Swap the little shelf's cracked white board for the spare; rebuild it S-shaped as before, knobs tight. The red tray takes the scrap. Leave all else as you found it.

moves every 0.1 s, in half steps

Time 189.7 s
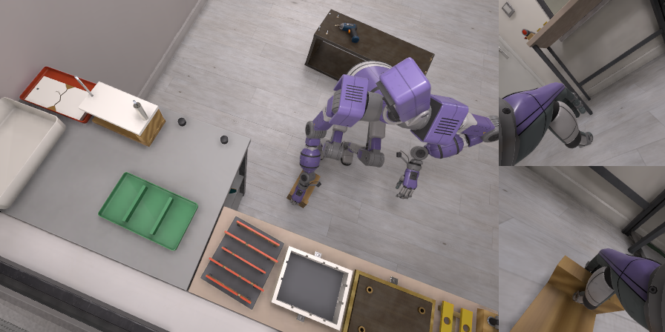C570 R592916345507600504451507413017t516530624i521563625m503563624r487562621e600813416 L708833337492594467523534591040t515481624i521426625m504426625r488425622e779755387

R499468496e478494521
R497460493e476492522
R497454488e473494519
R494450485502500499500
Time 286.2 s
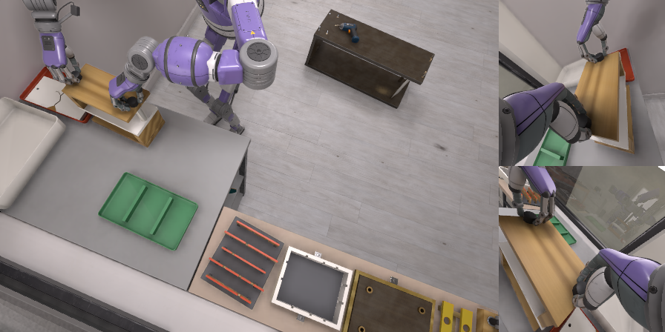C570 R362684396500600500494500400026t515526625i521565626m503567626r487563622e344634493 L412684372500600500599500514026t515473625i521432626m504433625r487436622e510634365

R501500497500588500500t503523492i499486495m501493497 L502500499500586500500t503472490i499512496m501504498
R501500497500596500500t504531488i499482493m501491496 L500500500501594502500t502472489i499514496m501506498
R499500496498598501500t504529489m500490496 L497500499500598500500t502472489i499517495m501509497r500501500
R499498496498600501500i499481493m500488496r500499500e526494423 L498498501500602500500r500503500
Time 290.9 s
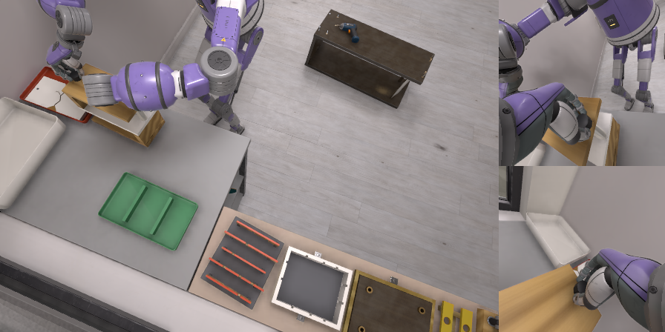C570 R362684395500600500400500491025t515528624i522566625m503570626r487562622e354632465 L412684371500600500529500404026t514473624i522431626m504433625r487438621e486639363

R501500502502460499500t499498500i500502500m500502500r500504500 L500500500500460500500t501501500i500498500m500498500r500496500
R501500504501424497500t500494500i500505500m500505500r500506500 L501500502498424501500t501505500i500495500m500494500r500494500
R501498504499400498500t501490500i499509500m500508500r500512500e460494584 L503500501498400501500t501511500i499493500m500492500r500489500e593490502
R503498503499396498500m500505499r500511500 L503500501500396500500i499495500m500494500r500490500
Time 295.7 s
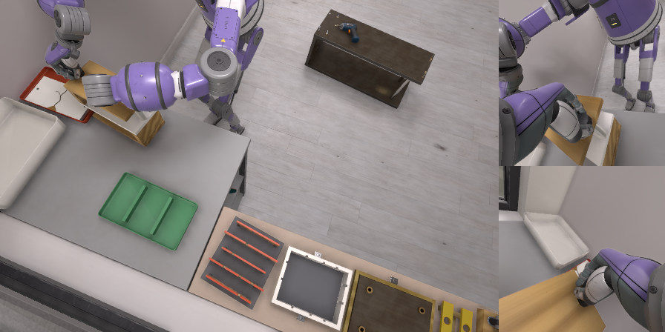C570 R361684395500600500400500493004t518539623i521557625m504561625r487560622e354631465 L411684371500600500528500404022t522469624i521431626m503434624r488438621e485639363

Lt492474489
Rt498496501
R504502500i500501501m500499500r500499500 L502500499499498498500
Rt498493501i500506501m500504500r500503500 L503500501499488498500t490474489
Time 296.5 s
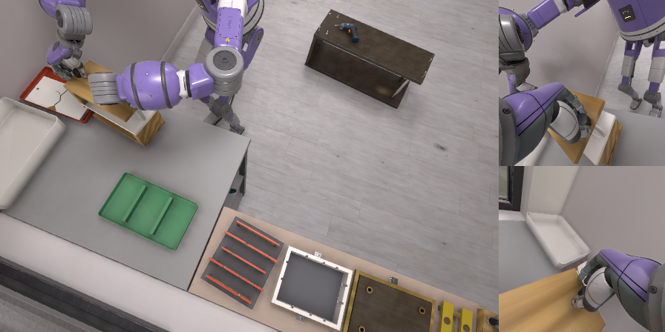C570 R362684395500600500400500490038t515521625i521573626m504574625r487574622e354632466 L412684371501600499543499410022t517469624i521432625m503433625r488438621e490638363

R501500508499476498500
R503500507500470500500t500499500
R503500507500470500500
R503500507500470500500e485492532
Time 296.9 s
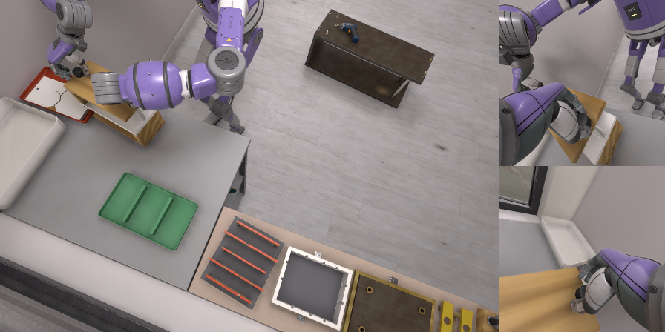C570 R362684397500600500403500474044t515517624i521576626m504576625r488576621e351631471 L412684371501600500546499411022t516469624i521433625m504433625r488438621e491639363

R501500508500470500500
R501500508500470500500
R503500507500470500500
R503500507500470500500
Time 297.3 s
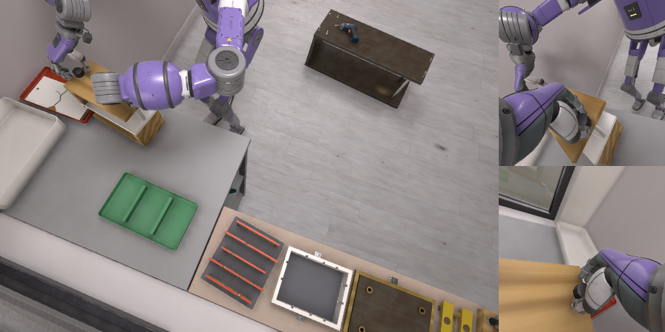C570 R363684398500600500412500452044t515517624i521576626m504576625r488576621e348631477 L412684371500600500546500411022t516469624i521432625m504433625r488438621e491638363

R503500507500474500500t500504500i500496500m500497500r500497500
R500500506499484498500t500509500i500490500m500491500r500492500
R499500503499496498500t500512500i500487500m500488500r500489500
R500500500502502499500t500505500i500498500m500495500r500494500
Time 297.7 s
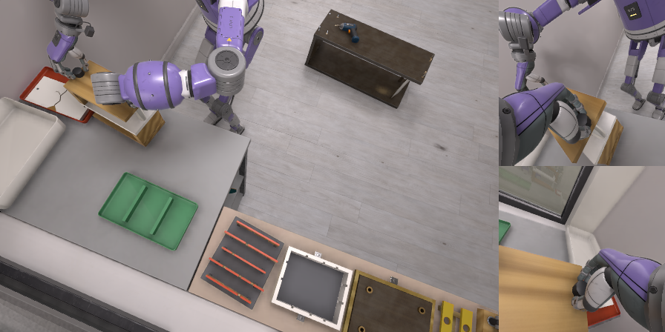C570 R363684399500600500419500441033t515523624i521570626m504571625r488571621e347631481 L412684371500600500546500411022t516469624i521432625m504433625r488438621e491638363

R500500500500512500500t501508498i500496498m500499499r500495500
R500500500500538500500t502518494i499490496m501497498e514496464
R499500498500568500500t503528489i499483494m501493496
R499500496500584500500i499484495m501492497e532498429
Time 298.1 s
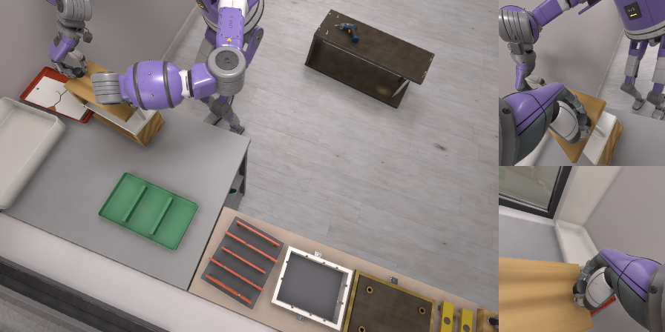C570 R363684399501600500407501463023t514529623i521566625m504568625r488565621e349631475 L412684371500600500546499411022t516469624i521433625m504433625r488438621e491639363

R497500499501580502500t504518494i499488497m500493498r500498500e533484437
R497498503501550502500t507518495m500492498
Rt510521493i499490497m500490497 Lt493474490i499519494
R497498503500504500500t510525491i499490497m500489497
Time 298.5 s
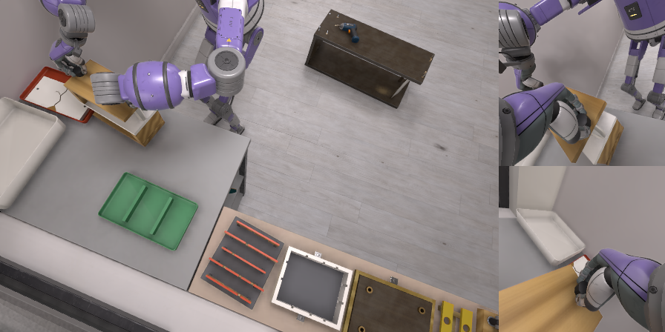C570 R363684399500600500400500499021t510530623i521562624m505569625r488563621e354629466 L411684371500600500546500411022t515469624i521433625m504432625r488438621e490639363

Rt511527490i499489496
R498498501500504500500t511529489i499487496m500487496r500498500e503492497
R498498501500516500500e510482487
R496498501500530500500e514480482
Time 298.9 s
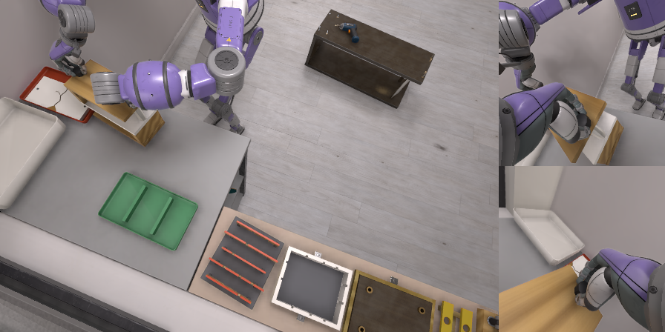C570 R363684399500600500400500504020t510530623i522561624m505568625r488561621e355628465 L411684371500600500546499411023t515470624i521433625m504432625r488438621e491638363

R496498501500536500500e520476475
R496498501500536500500t514529488i498489496e519478477
R496498501500522500500
Rt516530488m499487495
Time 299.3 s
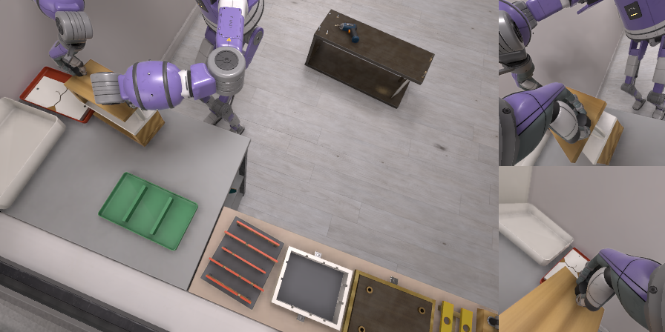C570 R363684399500600500403500525020t509530623i521560624m505568625r488561621e358624461 L411684371500600500546500411023t514469624i521433625m504432625r488438621e490638363

L501500502500502500500
hold
Rt512522493i499493498m500491497 Lt496481493i499513496m501508497
R498500501t503506498i500498499m500497499e502492499 Lt499494498i500504499m500502499
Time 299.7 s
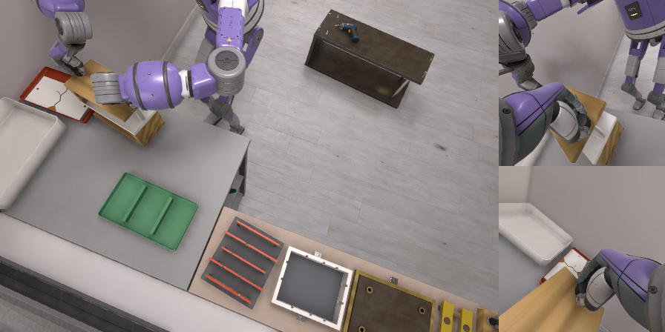C570 R363684399500600500403500525020t510529623i521560624m504568625r488561621e358624461 L411684371500600500546500411023t514470624i521433625m504432625r488438621e491638363

Rt499499500i500501500m500501500r500501500e504486499 Lt500501500i500499500m500499500r500499500
Rt499499500i500501500m500501500r500502500 Lt500501500i500499500m500498500r500498500
Rt500499500i500502500m500502500r500503500e504486499 Lt500502500i500498500m500498500r500497500
R501498502t501499500i500503500m500503500r500503500 L500498500t499502500i500498500m500498500r500497500
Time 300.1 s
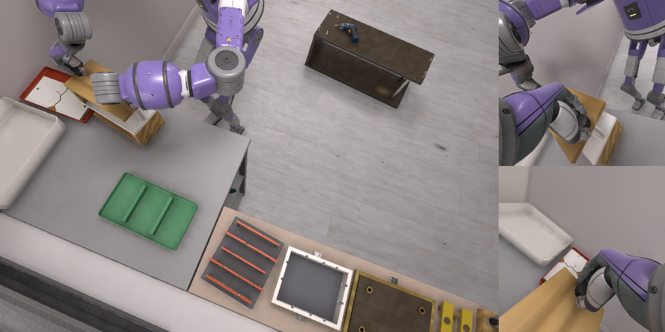C570 R362684399500600500403500526025t509526624i521562624m504570625r488563621e359621461 L412684371500600500545500411027t515472624i521431626m503430625r488436621e490639363

R500496500t502494500i500508500m500506500r500508500e504480500 L500496500t500508500i500494500m500494500r500492500
R500492500t504487500i500517500m500511500r500513500e506480498 L499492498t500513500i500489500m500489500r500487500
R500488500t504484501i499521501m500515500r500514501e506476500 L500488500t500517500i500485500m501485500r500482500e500496500
R500474500t504488501i500515501m500511500r500515500 L502472499t500512500i500490500m501490500e504488500
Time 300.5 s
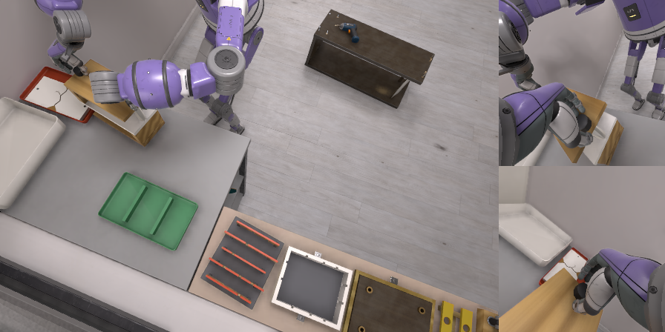C570 R362683399500600500403500526049t512515624i521577625m504581625r488575622e360617461 L412683371500600500545500411049t515484624i521420626m503420625r488423622e490638363

R499460503500496500500m500505500e496484512 L506454500501496502500m501496500
R492452512499486503500i500501500m500499500e485486527 L519448495505484507500
R485464523498476507500e479480540 L537460490508472510500
R482474524495468510500 L546470486511466513500
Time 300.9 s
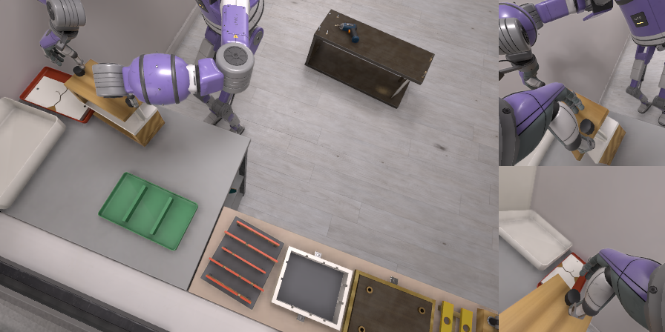C570 R361675401498600499401498517061t515509625i521584625m504585625r488585622e358614465 L415674370497600502554504416060t514490624i521415626m504415625r488415621e497635363

R481482527496466512500 L551474487512464515500
R479488530498466512500 L549480487513466512500
R479486530498466512500 L545482489511468513500
R479486530495464510500 L535484491508474510500
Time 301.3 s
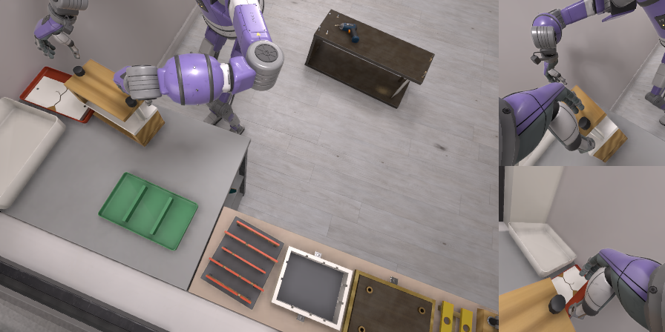C570 R356672407490599495401490493060t515509625i521584625m504584625r488585622e353611477 L424669368486599509572516432060t514490624i521415626m504415625r488415621e515636366

R479486530495464510500 L526490494507482506500
R479488528495466510500 L512494497503490503500
R480490525497470510500
R485492521498476507500e489496554
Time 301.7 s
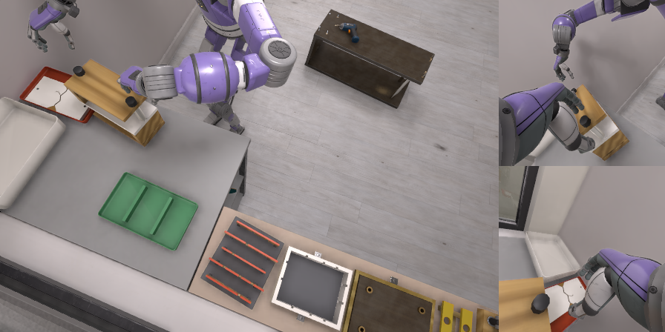C570 R352669412484598490406482470060t515509625i521584625m504584625r488585622e348611491 L428668367482598510577520439060t514490624i521415626m504415625r488415621e521636368

R491492514498482505500
R495496509 L502500499
hold
hold
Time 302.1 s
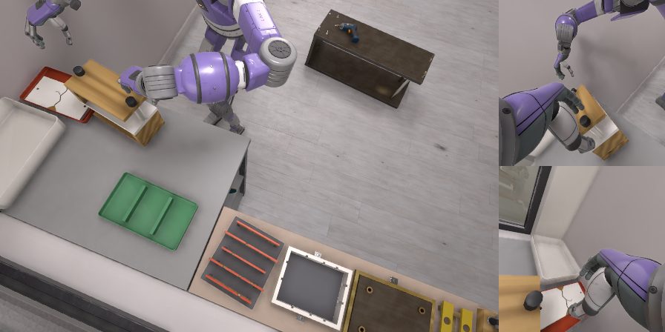C570 R351668414483598487410479463060t515509625i521584625m504584625r488585622e347610496 L428668367482598510577520439060t514490624i521415626m504415625r488415621e522636368

hold
hold
hold
hold
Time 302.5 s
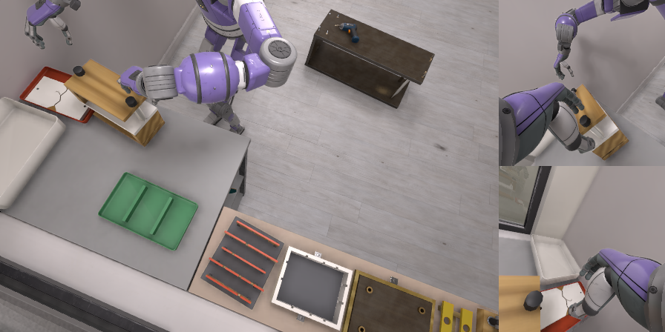C570 R351668414483598487409480463060t515509625i521584625m504584625r488585621e347610496 L428668367482598510577520439060t514490624i521415626m504415625r488415621e522636368

hold
hold
hold
hold
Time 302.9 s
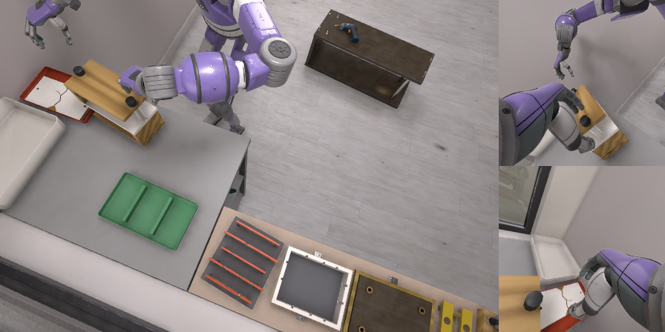C570 R351668414483598487409480463060t515509625i521584625m504584625r488585621e347610496 L428668367482598510577520439060t514490624i521415626m504415625r488415621e521636368

done
